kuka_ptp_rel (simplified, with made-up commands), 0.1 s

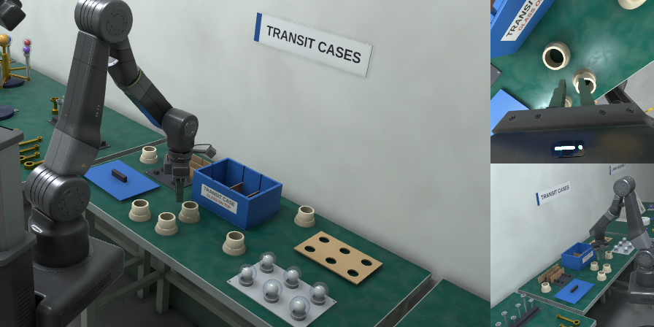R joints 17 25 112 -1 41 41, 380 -167 899, 3 -2 -100, -83 -55 -1, 22. Torso joints 428. Base. Camera -908 -827 1729, 84 31 -44, 39 -91 11

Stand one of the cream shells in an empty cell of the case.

PTP_REL {A1 -0.73, A2 -0.01, A3 1.33, A4 0.18, A5 -0.85, A6 2.81}
